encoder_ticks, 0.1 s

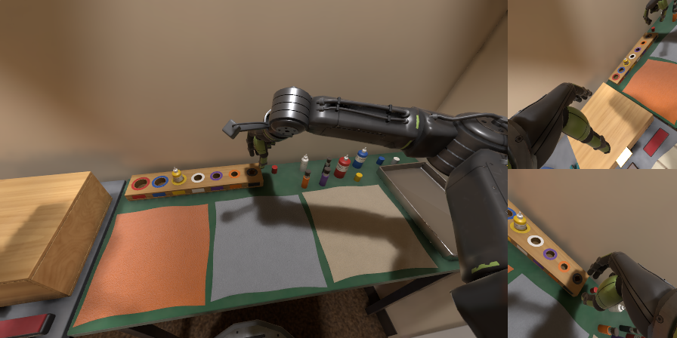R joints 91 36 -85 110 59 -78 65, 510 -79 121, 2 1 -100, 98 19 2, 37, tips 15 21 125, 24 73 125, 6 73 125, -10 40 66, -22 39 60. L joints 108 93 -58 104 106 -101 -2, 319 450 313, -1 0 -100, -94 34 1, 96, tips 15 12 123, 21 -106 124, 4 -106 125, -13 -107 122, -28 -104 102. Torso joints 320. Base. Head -8 45. Camera 102 -9 492, 70 -10 -71, -14 -99 0
3085,2463,1085,3303,2717,1161,2789,37,15,21,125,24,73,125,6,73,125,-10,40,66,-22,39,60,3273,3106,1389,3232,3257,893,2029,96,15,12,123,21,-106,124,4,-106,125,-13,-107,122,-28,-104,102,320,0,0,2048,1957,2559

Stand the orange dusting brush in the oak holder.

3079,2531,1094,3342,2718,1154,2790,37,15,21,125,24,73,126,6,73,126,-10,40,66,-22,39,60,3273,3107,1388,3232,3257,894,2028,96,15,12,123,21,-106,124,4,-106,125,-13,-107,122,-28,-104,102,320,0,0,2048,1957,2559
